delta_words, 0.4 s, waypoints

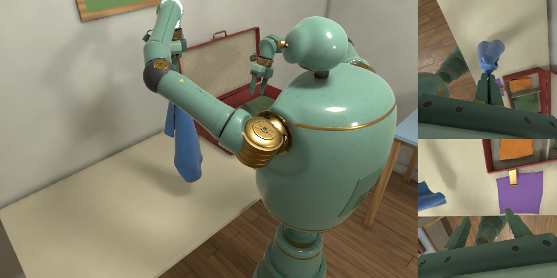R 190 655 1298, -25 94 -21, 68 33 65, 68. L -136 448 1058, -1 100 -1, -17 1 99, 3. Base. Camera 1037, -2 57 82, 100 4 0

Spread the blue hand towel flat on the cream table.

R left 6 down 10 near 10 tipaway 2 ccw 8 tipleft 6 L right 4 up 2 near 2 cw 17 close 3 B500500500
